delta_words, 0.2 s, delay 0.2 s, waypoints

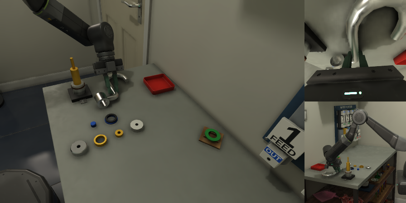R -128 459 583, 22 85 -48, 87 6 49, 19. Base. Camera 481, 5 66 75, 100 -7 0

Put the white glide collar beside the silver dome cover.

R right 0 tipaway 0 open 46
